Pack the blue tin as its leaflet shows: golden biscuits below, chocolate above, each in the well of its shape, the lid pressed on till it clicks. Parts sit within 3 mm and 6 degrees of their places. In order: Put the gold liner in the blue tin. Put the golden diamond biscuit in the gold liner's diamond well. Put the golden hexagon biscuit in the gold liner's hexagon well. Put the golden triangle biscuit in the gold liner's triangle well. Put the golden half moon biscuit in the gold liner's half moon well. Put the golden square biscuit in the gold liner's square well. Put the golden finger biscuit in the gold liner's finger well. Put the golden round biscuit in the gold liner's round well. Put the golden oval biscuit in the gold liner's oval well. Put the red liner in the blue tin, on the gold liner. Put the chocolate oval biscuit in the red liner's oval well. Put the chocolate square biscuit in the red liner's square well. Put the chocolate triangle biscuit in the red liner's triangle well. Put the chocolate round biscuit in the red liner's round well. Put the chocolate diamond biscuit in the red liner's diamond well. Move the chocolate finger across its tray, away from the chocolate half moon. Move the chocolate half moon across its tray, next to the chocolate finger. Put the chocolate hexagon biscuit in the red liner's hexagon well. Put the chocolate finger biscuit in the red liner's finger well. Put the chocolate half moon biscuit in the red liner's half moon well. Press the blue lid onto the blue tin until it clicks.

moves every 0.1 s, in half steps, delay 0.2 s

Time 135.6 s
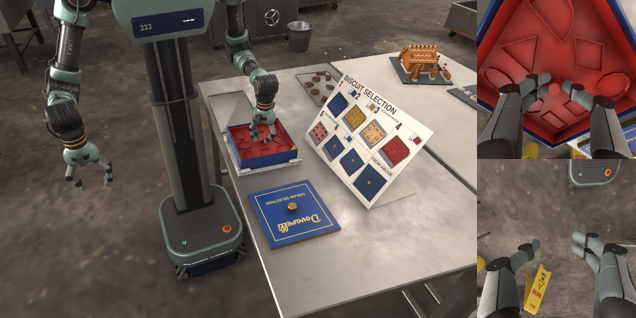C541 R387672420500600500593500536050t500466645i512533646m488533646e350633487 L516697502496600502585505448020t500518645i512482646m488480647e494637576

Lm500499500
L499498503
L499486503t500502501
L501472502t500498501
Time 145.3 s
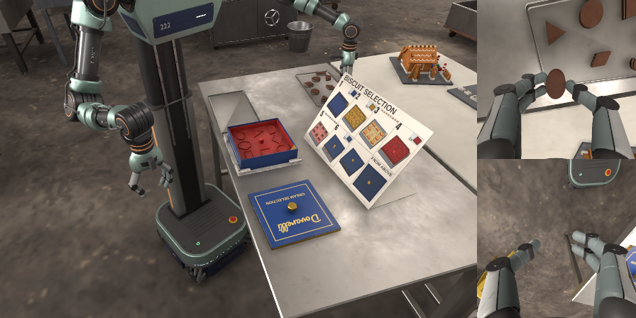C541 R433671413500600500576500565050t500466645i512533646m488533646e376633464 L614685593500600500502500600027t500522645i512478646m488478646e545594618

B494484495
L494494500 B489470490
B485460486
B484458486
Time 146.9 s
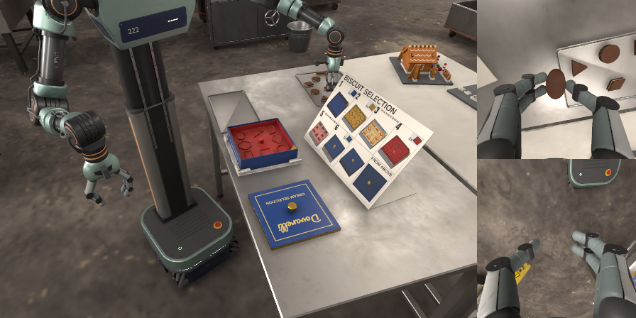C541 R405672406500600500579500561050t500466645i512533646m488533646e351633460 L595684577500600500507500600027t500522645i512478646m488478646e528593606

L462498455500476500500
L441492436501464502500
L427490424499456503500
L422486426499452503500
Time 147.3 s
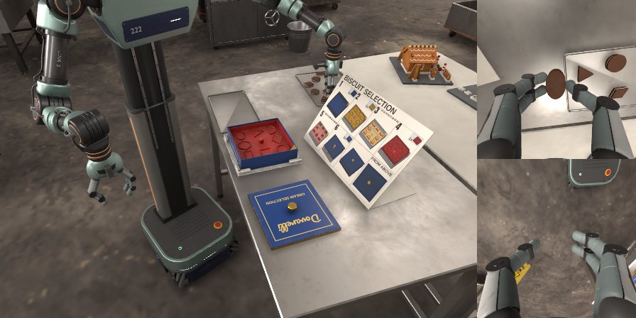C541 R407671406500600500579500561050t500466645i512533646m488533646e352633460 L591685571500600500494500600027t500522645i512478646m488478646e528593607

L419484430499450503500
L417482435500450504500
L409480438500450504500
L405480444500450504500
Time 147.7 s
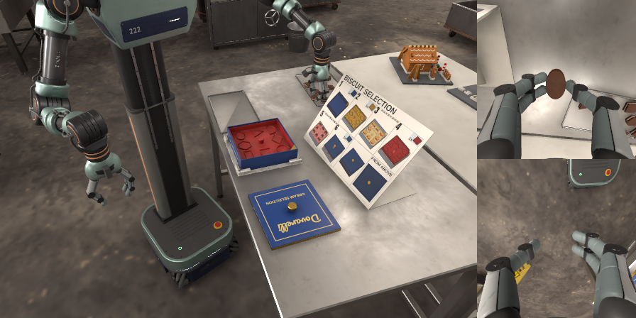C541 R406672406500600500579500561050t500466645i512533646m488533646e351633460 L574683555499600500460500592027t500522645i512478646m488478646e527590609

L402484447500450504500
L403494449500448504500
L402504452502450504500
L400508453502450504500
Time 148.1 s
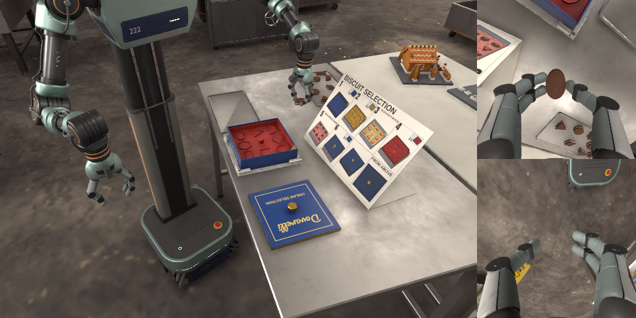C541 R406672406500600500579500561050t500466645i512533646m488533646e351633460 L554679543496600499429498571027t500522645i512478646m488478646e525591611

L399508455502450504500
L397510456502450504500
L398508453502450504500
L402506456503452503500
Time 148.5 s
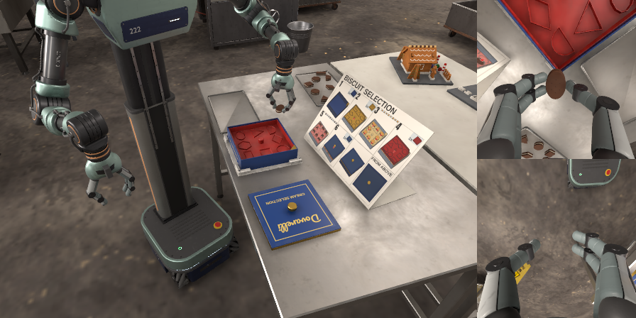C541 R407671406500600500579500561050t500466645i512533646m488533646e351633460 L532681532494600498408495539027t500522645i512478646m488478646e511611609

L402506456504452505500
L408506456504454505500
L410508455503456503500
L420512459503460503500
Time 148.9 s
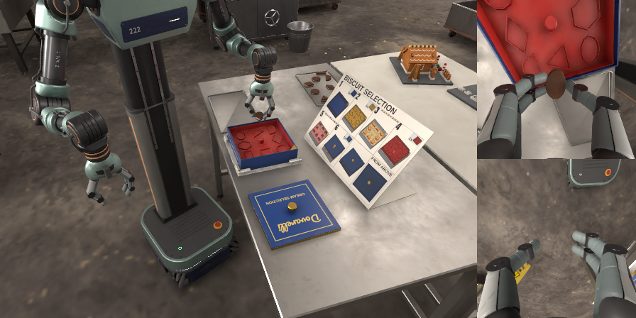C541 R406672406500600500579500561050t500466645i512533646m488533646e352633460 L511683523492600498400492503027t500522645i512478646m488478646e484632596

L433520465503466503500
L456530477501478502500
L484534493500492500500
L499526503
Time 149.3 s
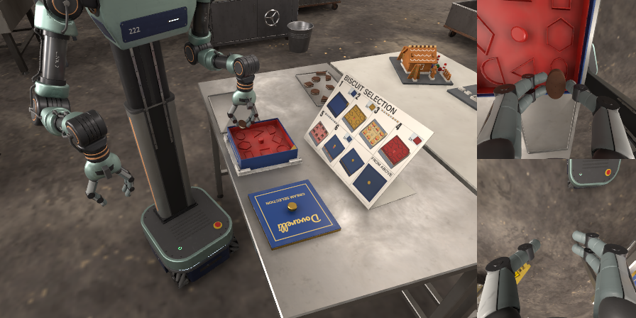C541 R406672406500600500579500561050t500466645i512533646m488533646e352633460 L495687514491600498404490475027t500522645i512478646m488478646e453638577

hold
hold
hold
L498510501
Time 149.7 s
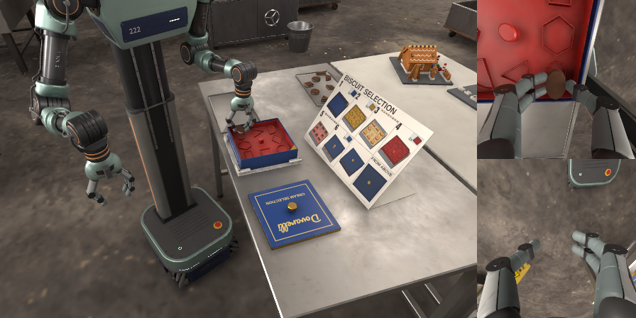C541 R406672406500600500579500561050t500466645i512533646m488533646e352633460 L495691513491600498404491474027t500522645i512478646m488478646e449637576

L497520499498500501500
L500520500496500502500
L501516502
L499510503
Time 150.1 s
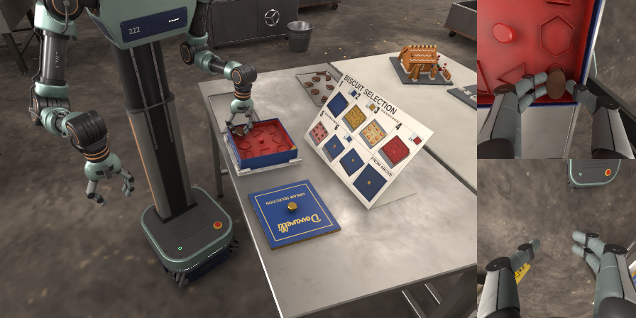C541 R406672406500600500579500561050t500466645i512533646m488533646e352633460 L494694513490599497404490474027t500522645i512478646m488478646e449637576

L499504503i500502500
Lt500499500i500501500m500501500
Lt500501500i500499500m500499500
Lt500502500i500498500m500498500
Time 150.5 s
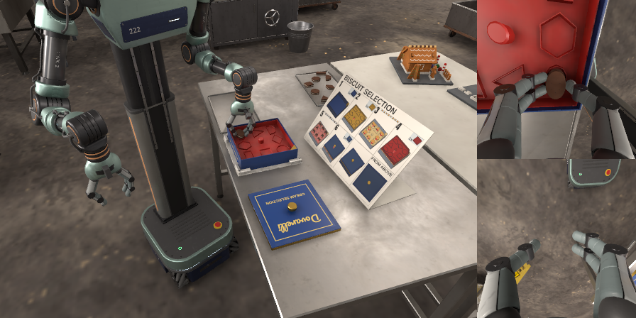C541 R406672406500600500579500561050t500466645i512533646m488533646e352633460 L495696513490599496404490474027t500522645i512478646m488478646e450637577

Lt500502500i500498500m500498500
hold
Lt500503500i500497500m500497500
L501496502t500504500i500496500m500497500
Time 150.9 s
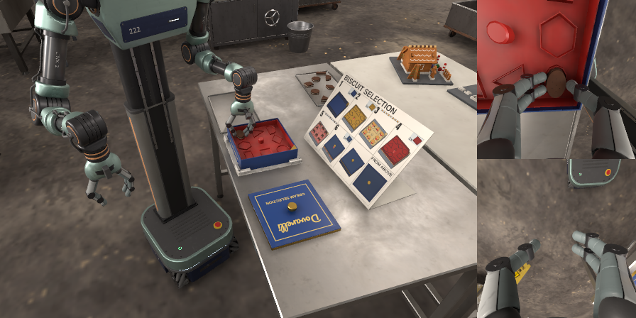C541 R406672406500600500579500561050t500466645i512533646m488533646e352633460 L495696513490599496404490474031t500524645i512476646m488476646e450637577

L501488502
L501466502m500498500
L504446505500502500500
L527446517499508498500
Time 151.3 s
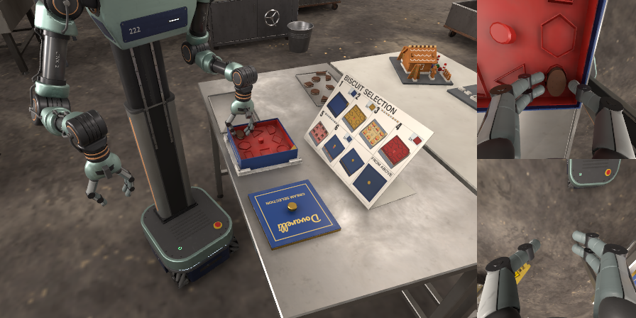C541 R406672406500600500579500561050t500466645i512533646m488533646e352633460 L495695513490599496404490474038t500528645i512473646m488473646e450637577

L552458532499516498500
L570476544499522498500
L583490550497524499500t500503500i500498500m500498500
L590496549497524499500i500497500m500497500
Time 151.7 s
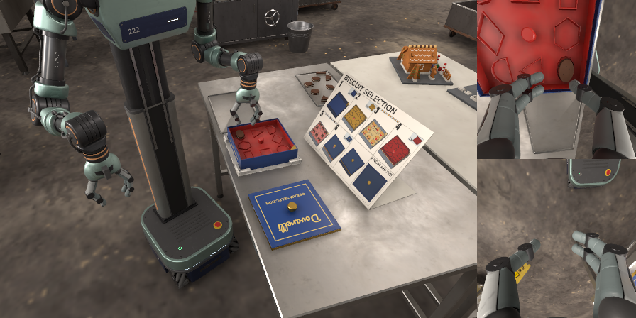C541 R406672406500600500579500561050t500466645i512533646m488533646e352633460 L502684517491600497402491482039t500528645i512472646m488472646e460638582

L592498551499526498500
L592498549498526496500
L594498550497526497500
L595498552497528497500
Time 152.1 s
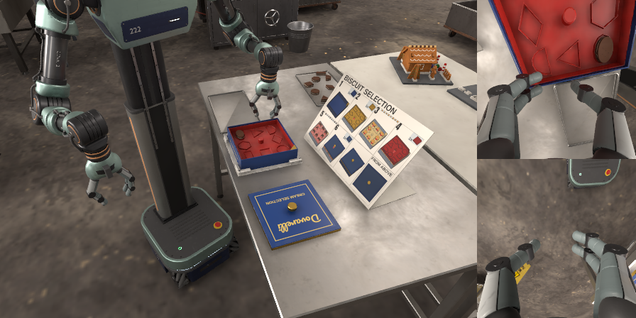C541 R407671406500600500579500561050t500466645i512533646m488533646e352633460 L522684528492600498400492501044t500531645i512470646m488470646e492627601

L595498552498528496500
L596500553498528496500
L592502555499528498500
L590508560498528496500
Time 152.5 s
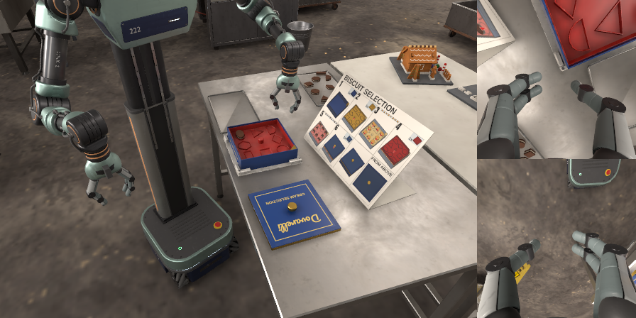C541 R406671406500600500579500561050t500466645i512533646m488533646e351633460 L543684539494600497403494522045t500531645i512470646m488469646e514606610

L584516563498528496500
L582522568498530496500
L577526572498530496500
L571524577500530496500
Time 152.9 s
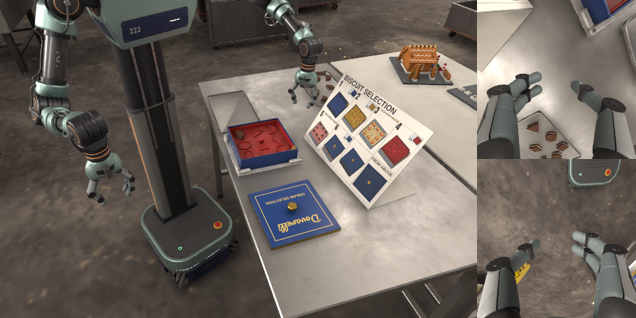C541 R406672406500600500579500561050t500466645i512533646m488533646e351633460 L563687552494600498410496543045t500531645i512470646m488469646e523594611

L565522584500530496500
L555516590500530496500
L545510594500530496500
L536504602501530497500
